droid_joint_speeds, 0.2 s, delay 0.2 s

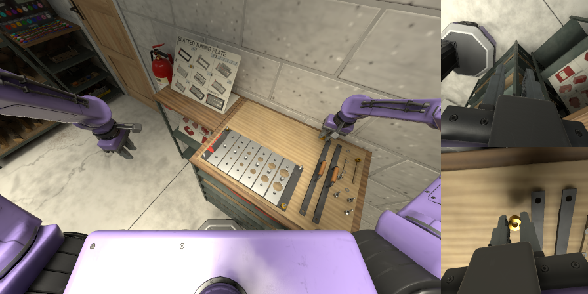R joints 134 45 3 85 -36 -51 44, 533 -496 63, 12 -7 -99, -48 -88 1, 19. L joints 159 13 -14 122 -1 -41 90, 408 354 131, -1 0 -100, 100 -4 -1, 28. Torso joints 788. Base. Head 0 58. Camera 119 0 630, 53 0 -85, 0 -100 0

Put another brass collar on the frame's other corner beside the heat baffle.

[0.12, -0.33, 0.17, 0.56, -0.31, 0.22, 0.28, 0.90, 0.00, 0.00, 0.00, 0.00, 0.00, 0.00, 0.00, 0.70, 0.001, 0.000, 0.000, 0.00, 0.00, 0.00]
